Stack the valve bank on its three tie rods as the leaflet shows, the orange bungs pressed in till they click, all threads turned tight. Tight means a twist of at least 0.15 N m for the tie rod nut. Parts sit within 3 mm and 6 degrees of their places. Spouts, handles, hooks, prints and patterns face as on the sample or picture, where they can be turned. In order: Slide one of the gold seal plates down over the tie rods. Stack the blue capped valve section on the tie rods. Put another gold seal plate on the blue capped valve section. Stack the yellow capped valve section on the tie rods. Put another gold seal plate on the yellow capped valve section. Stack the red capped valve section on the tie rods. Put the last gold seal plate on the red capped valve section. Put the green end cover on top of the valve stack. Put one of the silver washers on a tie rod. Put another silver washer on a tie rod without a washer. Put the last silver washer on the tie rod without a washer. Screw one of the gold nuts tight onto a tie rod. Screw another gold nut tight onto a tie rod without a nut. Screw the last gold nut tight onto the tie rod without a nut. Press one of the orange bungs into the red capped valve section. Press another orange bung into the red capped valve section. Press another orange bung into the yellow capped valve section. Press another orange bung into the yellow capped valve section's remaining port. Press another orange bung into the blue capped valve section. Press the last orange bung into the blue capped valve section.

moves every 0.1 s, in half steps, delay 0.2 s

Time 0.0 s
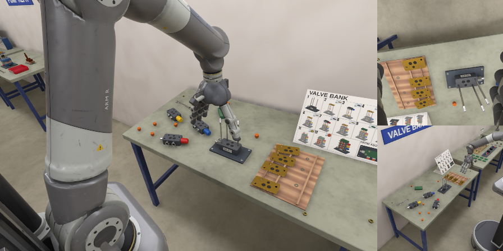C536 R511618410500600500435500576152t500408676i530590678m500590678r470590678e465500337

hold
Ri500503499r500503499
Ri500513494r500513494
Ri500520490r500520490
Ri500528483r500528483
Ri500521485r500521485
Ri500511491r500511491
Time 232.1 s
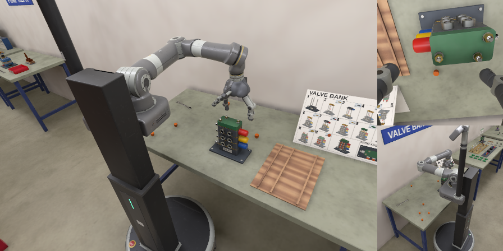C536 R542649473504600505426500567114t500430676i530624657m500568678r470624657e476588546

R500500502494410500500
R500500500498412500500e492454498
R500500500498412500500
R500500500500410500500
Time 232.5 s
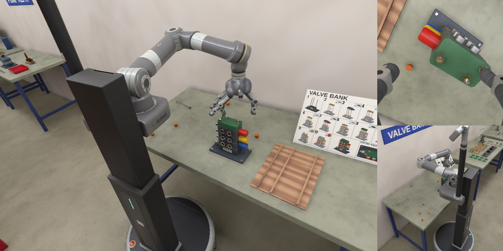C536 R542649473500600500400500504114t500430676i530624657m500568678r470624657e474576545

R500500500500410500500
R500498500500410500500
R500498500500410500500e494446484
R500500500500412500500
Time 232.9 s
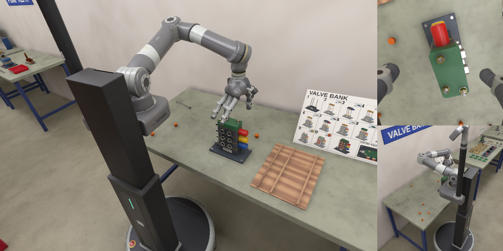C536 R542649473500600500421500438114t500430676i530624657m500568678r470624657e473563543

R498500500500412500500
R500498500500410500500
R502498502498410498500
R502500506500410498500e494450472
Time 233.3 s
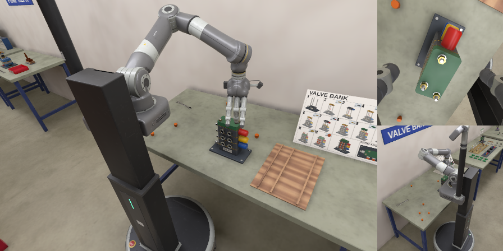C536 R542649473500600500480500402114t500430676i530624657m500568678r470624657e473550538

R502500510500410500500
R504500510498412500500
R506498512500412500500
R506498512500410500500
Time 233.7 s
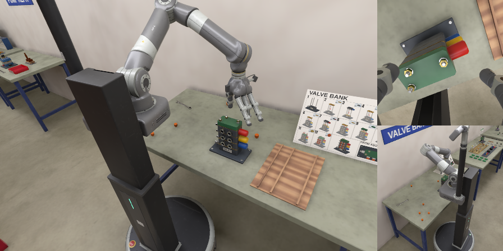C536 R542649475500600500548500412115t500430676i530624657m500568678r470624657e472538530

R506498512500410500500e501460464
R504500512500412500500
R504500514500412500500
R506500512500410500500
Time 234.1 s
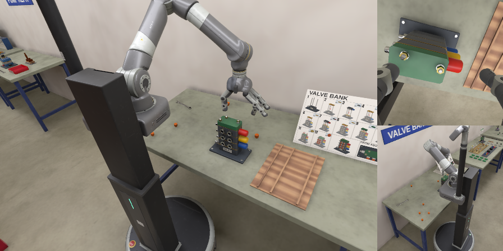C536 R544648477500600500593500464115t500430676i530624657m500568678r470624657e472528522

R506500510498410500500
R506500512498410500500e503476464
R504498514500410500500e505478464
R504500512500414500500e507480462
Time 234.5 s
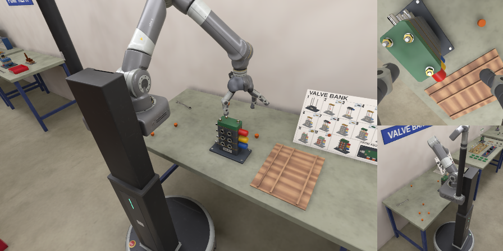C536 R545649480500600500594500533115t500430676i530624657m500568678r470624657e473519512

R504508510500420500500e511486468
R504514508500432500500
R504516508500450500500
R502514504500468500500
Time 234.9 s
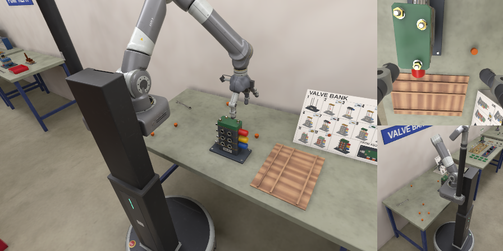C536 R546650483500600500555500583115t500430676i530624657m500568678r470624657e474515504

R500506502500486500500
hold
hold
R500500500
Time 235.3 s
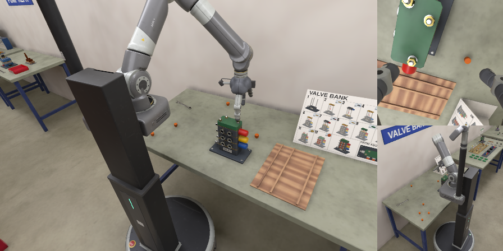C536 R546652484500600500537500593115t500430676i530624657m500568678r470624657e477515501

R500506500500500500500
R500518500
R498530500
R500534500
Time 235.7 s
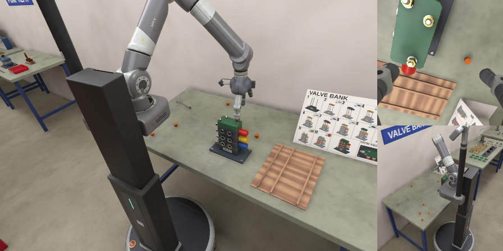C536 R546653484500600500537500593115t500430676i530624657m500568678r470624657e477515501

R498528506
R490514522
R487502536
R495498544
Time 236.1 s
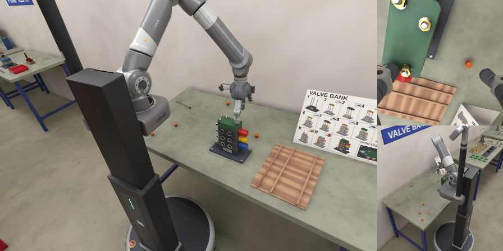C536 R546660485500600500537500593115t500430676i530624657m500568678r470624657e480518503

R511500540t500503500
R530500523t500504500e508518518
R540500503t500503500
R538498481t500501500
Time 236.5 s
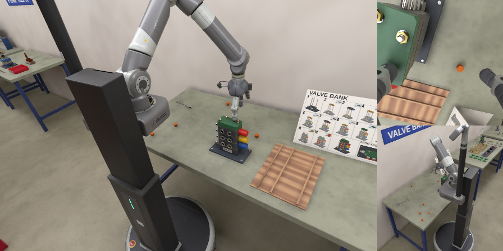C536 R546660493500600500537500593116t500429676i530624657m500568678r470624657e478519506

R527500468
R503500462t500498500
R481500464
R468500479t500495500
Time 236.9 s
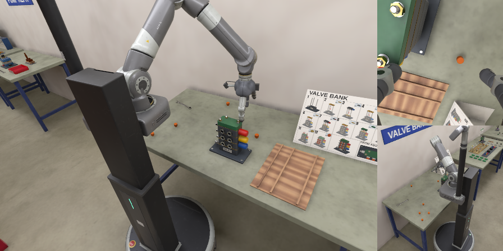C536 R553660489500600500537500593111t500433676i530624657m500568678r470624657e483522506

R462500497
R464500517t500497500
R475500530
R491500540t500502500
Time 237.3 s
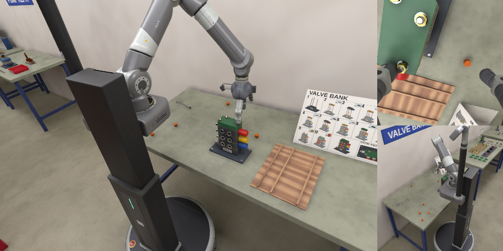C536 R547659486501600500536500593117t500427676i530624657m500568678r470624657e481519503

R509500538t500505501
R528500526t500506501
R542500507e518520510
R542500481t500503500e524516500
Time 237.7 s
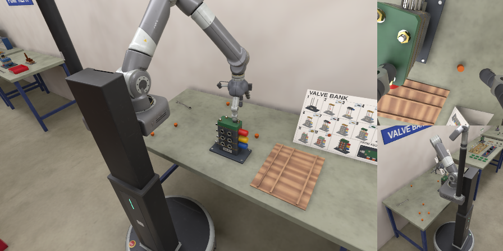C536 R546659493500600500538500593118t500427676i530624657m500568678r470624657e478519506

R527500468
R501500462
R481500464t500498500
R468500481t500496500
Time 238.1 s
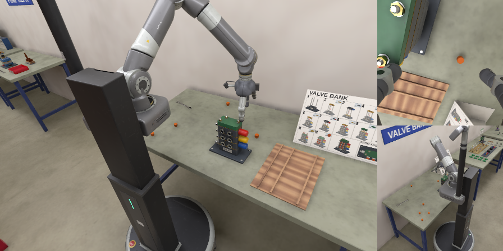C536 R553659489500600499537500593111t500433676i530624657m500568678r470624657e483522507

R462500499
R464500519t500498500
R475500530
R491500540
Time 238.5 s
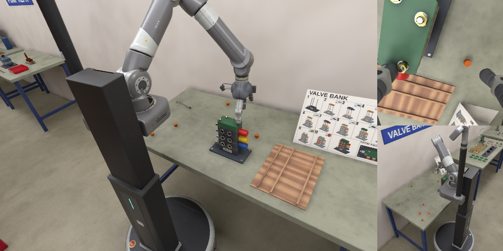C536 R547659486500600500536500593117t500428676i530624657m500568678r470624657e481519503

R509502540t500504500
R528502528t500506500
R540500507
R544498483t500505501e524516498
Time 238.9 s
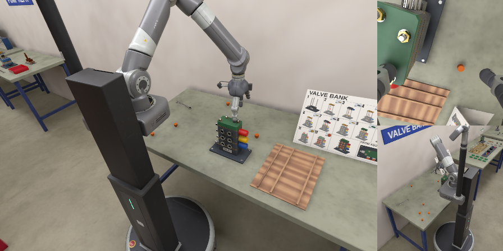C536 R546659493500600499537500593117t500427675i530624657m500568678r470624657e478519506

R535500465e524510488
R503502460t500500501e512496482
R481498464t500498500
R468500481t500496500
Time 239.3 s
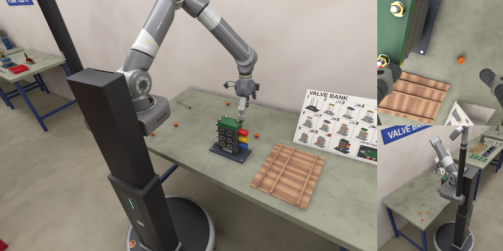C536 R553660489500600499538501593111t500433676i530624657m500568678r470624657e483522507

R464502501t500495499
R466502519
R475502532t500499500
R491500540
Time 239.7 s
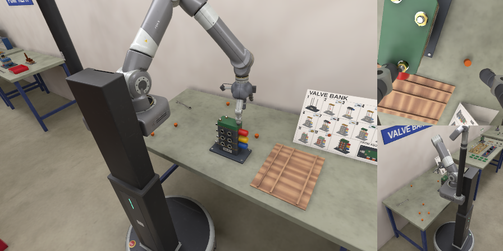C536 R547659485500600500537500593116t500428676i530624657m500568678r470624657e481519504

R509500540t500504501
R526500528t500505501
R540500509t500506501
R544500483t500506501
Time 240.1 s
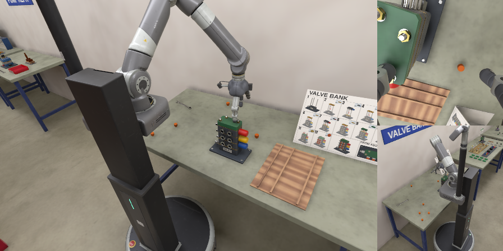C536 R546659493500600499538501593119t500426675i530624657m500568678r470624657e478519506

R541500465t500506501
R507504458t500501500e514498482
R481500462
R468500485t500497499
